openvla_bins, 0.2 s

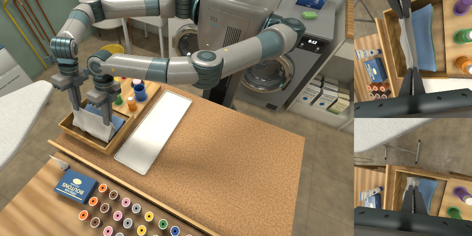R -434 -49 839, -15 76 63, 43 -53 73, 5. L -287 14 799, -15 76 64, 43 -53 73, 5. Base. Camera 1585, 2 -57 -82

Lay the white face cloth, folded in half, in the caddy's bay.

132 126 139 135 130 127 10 132 126 139 133 131 126 10 128 128 128
